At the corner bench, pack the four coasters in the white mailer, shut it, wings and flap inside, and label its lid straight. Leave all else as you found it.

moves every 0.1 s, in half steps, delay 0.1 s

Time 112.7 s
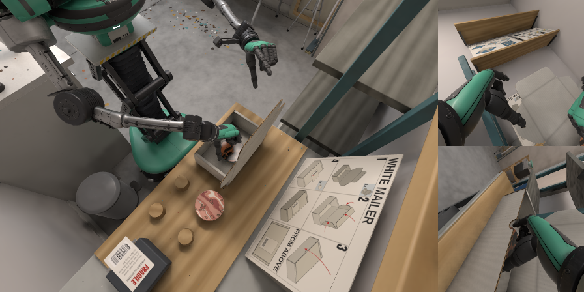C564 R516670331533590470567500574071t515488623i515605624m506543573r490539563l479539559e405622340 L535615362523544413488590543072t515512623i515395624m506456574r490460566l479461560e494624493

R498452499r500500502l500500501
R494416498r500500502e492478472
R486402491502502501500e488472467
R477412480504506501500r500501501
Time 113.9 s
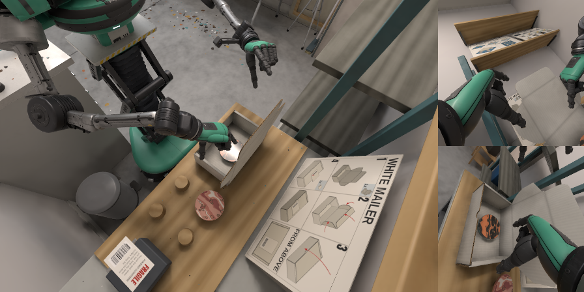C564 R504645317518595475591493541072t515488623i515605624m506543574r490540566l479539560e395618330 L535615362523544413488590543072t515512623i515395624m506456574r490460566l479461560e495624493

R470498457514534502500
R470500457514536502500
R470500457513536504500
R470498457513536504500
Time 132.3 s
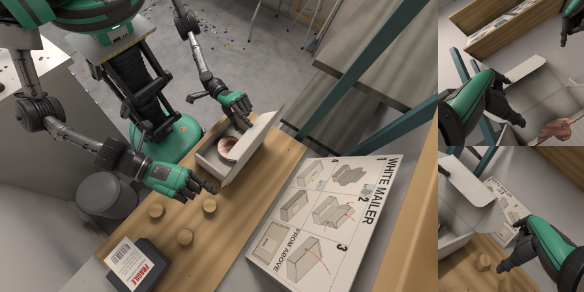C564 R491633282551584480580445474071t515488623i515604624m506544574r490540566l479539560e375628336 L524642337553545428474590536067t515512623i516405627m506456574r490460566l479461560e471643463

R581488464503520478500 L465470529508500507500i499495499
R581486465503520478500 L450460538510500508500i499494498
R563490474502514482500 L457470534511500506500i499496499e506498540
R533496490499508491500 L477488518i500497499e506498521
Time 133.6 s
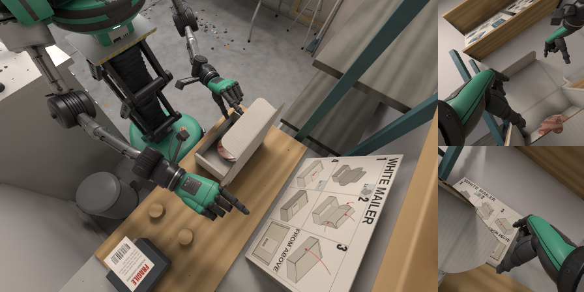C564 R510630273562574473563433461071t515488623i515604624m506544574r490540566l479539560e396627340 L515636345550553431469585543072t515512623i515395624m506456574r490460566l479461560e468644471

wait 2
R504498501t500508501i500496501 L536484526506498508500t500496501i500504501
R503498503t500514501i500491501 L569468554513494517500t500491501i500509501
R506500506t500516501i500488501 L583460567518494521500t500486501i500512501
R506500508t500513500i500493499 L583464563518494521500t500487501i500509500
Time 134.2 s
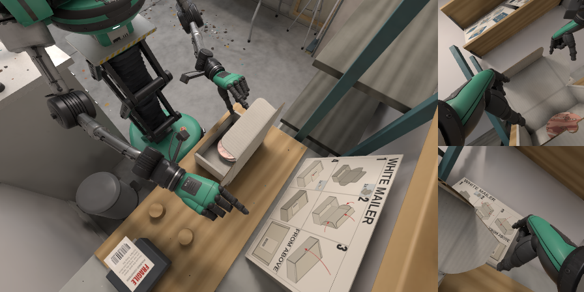C564 R511630273562574473563433461061t515495624i515597626m506544574r490540566l479539560e397627340 L522633350548559435463581546065t515508624i515401626m506456574r490460566l479461560e477640476

R504500506t500506500 L588470548517494520500t500488500i500509499
R501500504t500504500i500495499 L592478528515494518500t500491500i500508500m500500499r500500499l500500499e573438514
R501500503t500510500r500500499l500500499 L590490500509494511500t500499500i500501500m500501500r500500499l501500500e555456486
R503500503t500501500i500498500r500500499l499500500 L585502477503494505500t500498500i500503500r499500500e531480462
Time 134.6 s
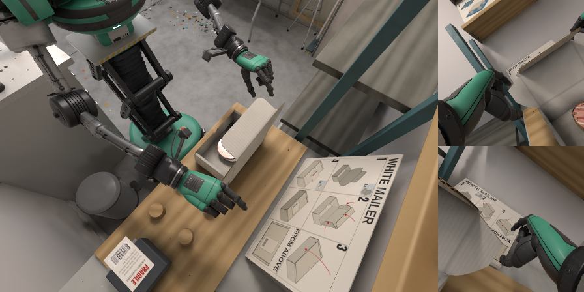C564 R512630274562574473563433461043t515507624i515588625m506544574r490540566l479539560e397627341 L543628361541574446449568554042t515492624i515414625m506456574r490460566l479461559e497625482

R505500504t500504500i500496500l500501500 L580510461499494504500t499500500i500501500m500500501r500500501e518494445
R504498506t500496500i500499500r500500501l500500501 L576512455497494501500t500499500i500501500e514494437
R503498505r500500501 L574514453497494501500
R503500505i500501500 L567514455497494501500
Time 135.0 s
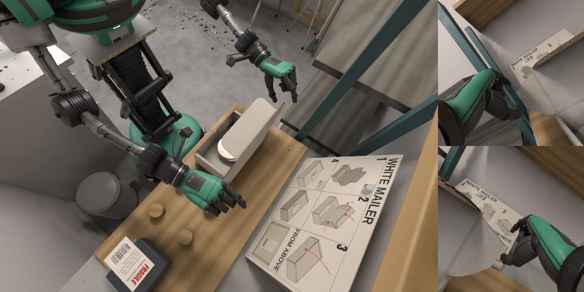C564 R513630275562574473563433461038t515511624i515584626m506544574r490540566l479539559e398628342 L558630355541574447446566552042t515492625i515415625m506457574r490460566l479461560e500624473

Ri500501500 L542510469
hold
R499498502
hold
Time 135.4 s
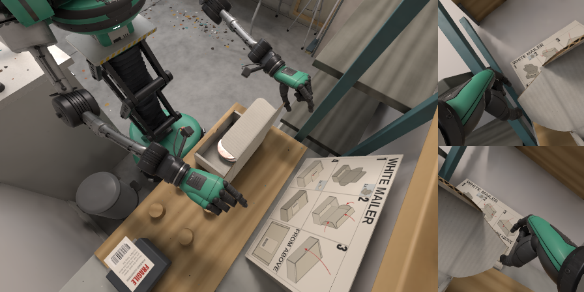C564 R513631276562574473563433461041t515508624i515585626m506544574r490540566l479539560e398628342 L568632348542574448444566550042t515492625i515415626m506456575r490460567l479461560e502622464

hold
hold
hold
L500502500
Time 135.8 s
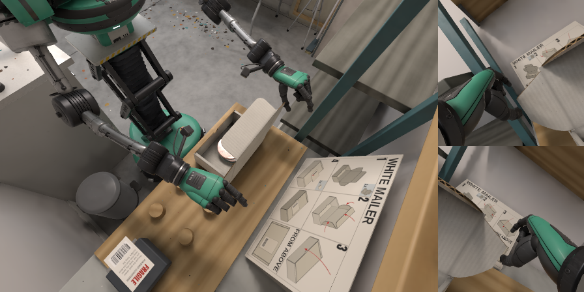C564 R513630276562574473563433461041t515508624i515585626m506544574r490540566l479539560e398628342 L568632349542574448444567550042t515492625i515415626m506456575r490460567l479461560e501622464

hold
hold
hold
R502496513 L490498491
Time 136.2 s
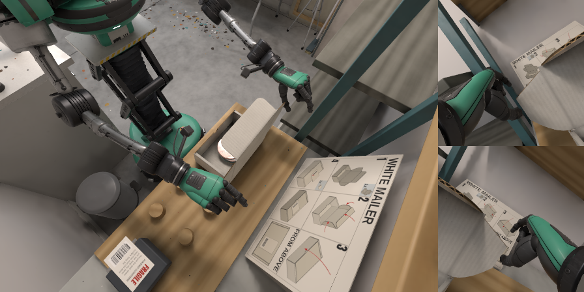C564 R513630276562574473563433461041t515508624i515585626m506544574r490540566l479539560e398628342 L568632349542574448444567550042t515492625i515415626m506456575r490460567l479461560e501623464

R505494525 L480498483
R503496530501498503500 L474498483504502501500
R497498528504498506500e494506504 L473500491505502504500
R494500530506498508500e488502498 L470498496506502506500
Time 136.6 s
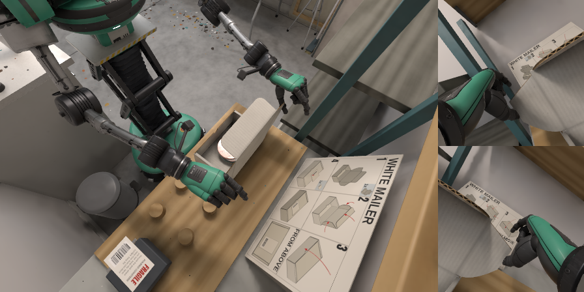C564 R513630280561575474564434461042t512508624i515585626m506544574r490540566l479539560e398629345 L564632346542575449444565551042t512492624i515415626m506456575r490460567l479461560e501623462

R494500532505498510500t505501501e490502499 L465500499510502508500
R494500536506498515500t508501501 L459500495512504508500t508499500
R496502543508496515500t510502501 L456500492513506511500t510499501
R500502546508490515500t511503501 L454500487513510513500t512498501
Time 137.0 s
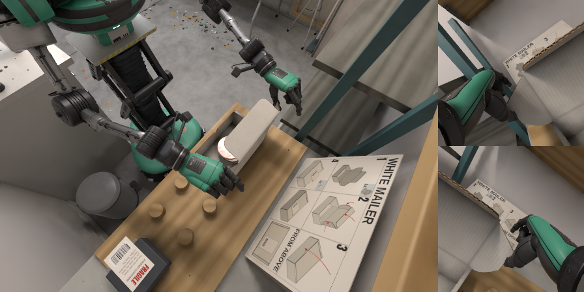C564 R511630287554581477571441460043t509507624i515585626m506544574r490540566l479539560e396630344 L558633347536581454443558557043t508493624i515415626m506456575r490460567l479461560e502622464

R503504543510484514500t510503501 L457502484510514514500t511498501
R504504533517480506500t507502500 L465502484498518518500t509497500
R501504521525480494500 L478502491487520521500
R499502515527480488500 L484500497480522523500
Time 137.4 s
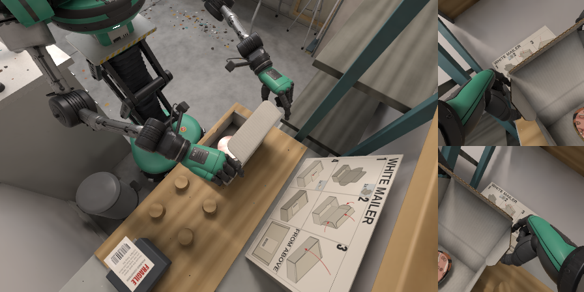C564 R511631295551586492579450465040t518510625i515585626m506544574r490540566l479539560e396629342 L549633344522586453444550566043t518493624i515415626m506456575r490460567l479461560e504619464

R498500512528480486500t502499500 L486498498480522523500t503498500
R499500510528480486500t501499500 L490496499480520523500t502498500
R499500508526480485500 L492496498478520522500
R500500506525480487500t501500500 L494500498480518521500t501498500
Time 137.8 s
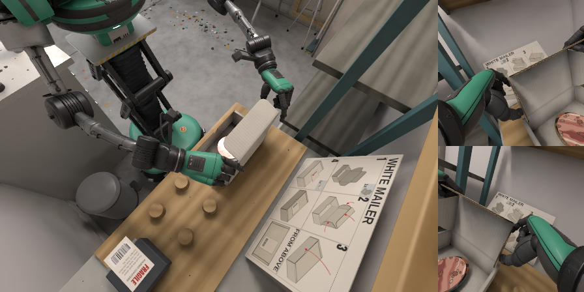C564 R511631298558580516579449466041t517508624i515585626m506544574r490540566l479539560e394627340 L546633343500580440446551567042t518492624i515415626m506456575r490460567l479461560e507615469

R501502504523482489500 L496500499483516520500
R503500505522484490500t501500500 L499500497486516518500t501498500e511484499
R504502506524482491500 L501502496483516520500t501499501
R506502506525482489500 L497502495482518522500
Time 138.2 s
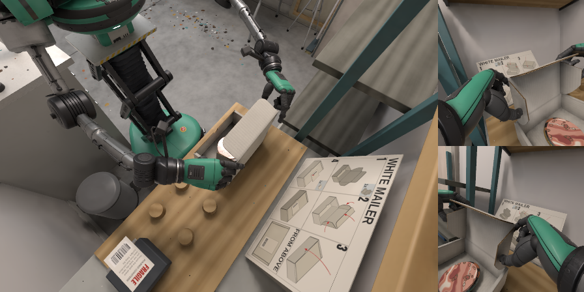C564 R512631300561570537579448468041t516508624i515585626m506544574r490540566l479539560e397626339 L545633342482571432447551568042t517492624i515415626m506456575r490460567l479461560e511610470

R506504506525480487500 L494504492480520523500t501499500
R506502508523482489500t502501500 L492504491481518519500t501499500
R503500505515490494500 L495502496488512511500
L496500499496504505500t501499500
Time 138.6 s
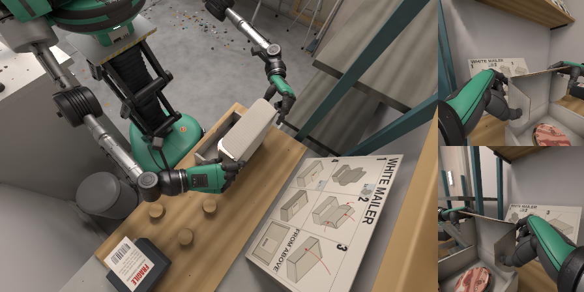C564 R513631302560557556579447470042t515508624i515585626m506544574r490540566l479539560e405621338 L543633340463558427449553568042t515492625i515415626m506456575r490460567l479461560e505618463

hold
R499500502500500500500
hold
hold
